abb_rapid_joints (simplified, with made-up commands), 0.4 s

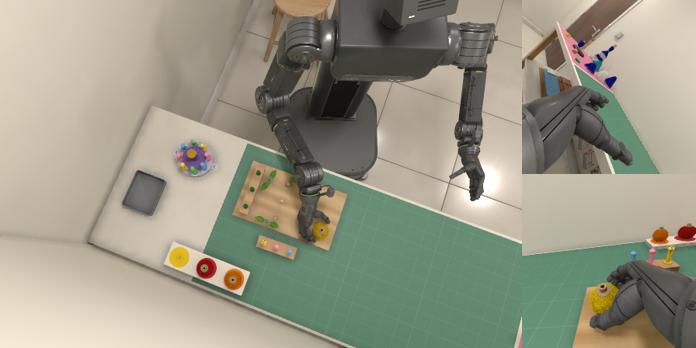R joints 3 17 -22 109 -4 -51 87, 535 -120 39, 45 58 -68, 79 -62 -1, 63, tips 12 1 105, 18 77 105, 3 77 106, -10 77 102, -23 76 91. L joints -40 29 9 108 25 22 101, 382 334 77, 77 -64 10, -64 -76 8, 81, tips 13 10 103, 18 -89 104, 3 -89 105, -11 -90 102, -24 -88 86. Torso joints 720. Base. Camera 647 -285 1384, -21 -2 -98, -4 100 -2
T_ROB_R: MoveAbsJ [2.6,17.2,-21.8,109.0,-4.3,-51.1,86.6], v10, fine, tool0;
T_ROB_R: g_MoveTo 62.9;
T_ROB_R: Set_thumb [12.2,1.5,104.7];
T_ROB_R: Set_index [17.6,76.9,105.4];
T_ROB_R: Set_middle [3.5,77.2,105.9];
T_ROB_R: Set_ring [-10.3,77.5,102.3];
T_ROB_R: Set_little [-22.6,75.9,91.3];
T_ROB_L: MoveAbsJ [-40.2,28.6,9.0,108.4,25.3,22.1,101.0], v10, fine, tool0;
T_ROB_L: g_MoveTo 80.6;
T_ROB_L: Set_thumb [12.6,10.3,103.3];
T_ROB_L: Set_index [17.8,-89.0,104.3];
T_ROB_L: Set_middle [3.3,-89.5,105.3];
T_ROB_L: Set_ring [-10.6,-90.1,102.1];
T_ROB_L: Set_little [-23.6,-87.9,85.7];
Set_torso [720.3];
Set_base [0.0,0.0,0.0];

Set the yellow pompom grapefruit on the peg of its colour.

T_ROB_R: g_MoveTo 48.2;
T_ROB_R: Set_thumb [12.3,10.1,104.7];
T_ROB_R: Set_index [17.5,68.7,105.4];
T_ROB_R: Set_middle [3.5,70.0,105.9];
T_ROB_R: Set_ring [-10.3,70.3,102.3];
T_ROB_R: Set_little [-23.6,71.0,91.3];
